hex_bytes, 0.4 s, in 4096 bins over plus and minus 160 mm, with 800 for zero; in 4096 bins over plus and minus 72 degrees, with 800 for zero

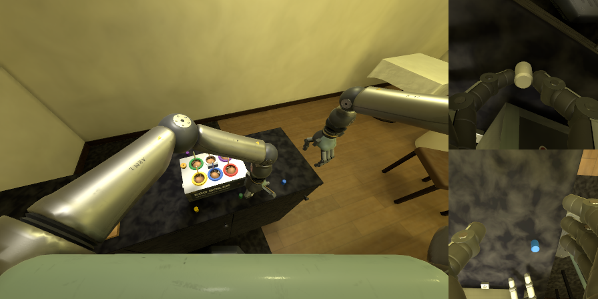R 427 584 426, 1 100 0, 42 -1 -91, 77, tips 0 -49 145, 23 47 147, 0 46 147, -23 47 146. L 133 706 288, 0 100 0, -74 0 -67, 14, tips 0 17 145, 23 -97 134, 0 -15 146, -23 -97 134. Base. Head 0 52. Camera 1614, 0 79 62, 100 0 0

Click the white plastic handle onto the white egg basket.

8008008008008008006198008008008008008008008008008008008008098067EF800800800FFF8007CD7F280086A85980083A7E280085384C800800800800800
